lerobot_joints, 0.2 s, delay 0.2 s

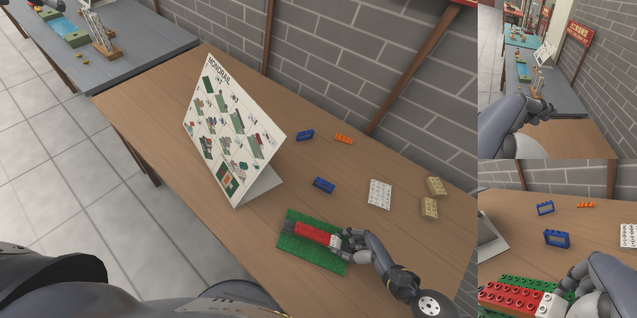R joints -36 17 12 119 66 -43 1, 337 -208 47, 14 71 -69, 99 -17 2, 14, tips 16 26 124, 15 65 125, 7 45 62, -10 43 56, -22 42 51. L joints 13 79 40 139 67 -94 111, 419 369 560, 73 -39 -56, -52 -85 -8, 96, tips 15 12 123, 21 -106 124, 4 -106 125, -13 -107 122, -28 -104 102. Torso joints 781. Base. Head 13 55. Camera 119 16 681, 55 12 -82, 22 -98 0
{"right_j1.pos": -36.2, "right_j2.pos": 16.6, "right_j3.pos": 11.6, "right_j4.pos": 119.1, "right_j5.pos": 65.7, "right_j6.pos": -42.9, "right_j7.pos": 1.3, "right_grip.pos": 15, "right_thumb_x.pos": 16.5, "right_thumb_y.pos": 25.9, "right_thumb_z.pos": 124.3, "right_index_x.pos": 15.2, "right_index_y.pos": 65.4, "right_index_z.pos": 125.1, "right_middle_x.pos": 6.6, "right_middle_y.pos": 45.2, "right_middle_z.pos": 62.3, "right_ring_x.pos": -10.0, "right_ring_y.pos": 43.2, "right_ring_z.pos": 55.8, "right_little_x.pos": -22.1, "right_little_y.pos": 42.0, "right_little_z.pos": 51.3, "left_j1.pos": 13.1, "left_j2.pos": 78.5, "left_j3.pos": 40.4, "left_j4.pos": 139.5, "left_j5.pos": 66.7, "left_j6.pos": -94.3, "left_j7.pos": 110.6, "left_grip.pos": 100, "left_thumb_x.pos": 15.0, "left_thumb_y.pos": 12.0, "left_thumb_z.pos": 123.1, "left_index_x.pos": 21.1, "left_index_y.pos": -105.6, "left_index_z.pos": 124.2, "left_middle_x.pos": 4.0, "left_middle_y.pos": -106.2, "left_middle_z.pos": 125.3, "left_ring_x.pos": -12.6, "left_ring_y.pos": -106.9, "left_ring_z.pos": 121.5, "left_little_x.pos": -28.2, "left_little_y.pos": -104.4, "left_little_z.pos": 102.2, "t1.pos": 780.9, "forward.pos": 0.0, "left.pos": 0.0, "turn_left.pos": 0.0, "pan.pos": 12.6, "tilt.pos": 55.4}

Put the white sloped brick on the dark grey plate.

{"right_j1.pos": -36.3, "right_j2.pos": 16.4, "right_j3.pos": 11.7, "right_j4.pos": 119.6, "right_j5.pos": 64.9, "right_j6.pos": -43.2, "right_j7.pos": 2.1, "right_grip.pos": 19, "right_thumb_x.pos": 17.6, "right_thumb_y.pos": 22.6, "right_thumb_z.pos": 124.3, "right_index_x.pos": 15.8, "right_index_y.pos": 68.8, "right_index_z.pos": 125.5, "right_middle_x.pos": 6.6, "right_middle_y.pos": 44.5, "right_middle_z.pos": 63.1, "right_ring_x.pos": -10.3, "right_ring_y.pos": 42.7, "right_ring_z.pos": 55.7, "right_little_x.pos": -21.8, "right_little_y.pos": 41.9, "right_little_z.pos": 51.6, "left_j1.pos": 13.0, "left_j2.pos": 78.5, "left_j3.pos": 40.3, "left_j4.pos": 139.5, "left_j5.pos": 66.7, "left_j6.pos": -94.2, "left_j7.pos": 110.6, "left_grip.pos": 100, "left_thumb_x.pos": 15.0, "left_thumb_y.pos": 12.0, "left_thumb_z.pos": 123.1, "left_index_x.pos": 21.1, "left_index_y.pos": -105.6, "left_index_z.pos": 124.2, "left_middle_x.pos": 4.0, "left_middle_y.pos": -106.2, "left_middle_z.pos": 125.3, "left_ring_x.pos": -12.6, "left_ring_y.pos": -106.9, "left_ring_z.pos": 121.5, "left_little_x.pos": -28.2, "left_little_y.pos": -104.4, "left_little_z.pos": 102.2, "t1.pos": 781.0, "forward.pos": 0.0, "left.pos": 0.0, "turn_left.pos": 0.0, "pan.pos": 12.6, "tilt.pos": 55.4}
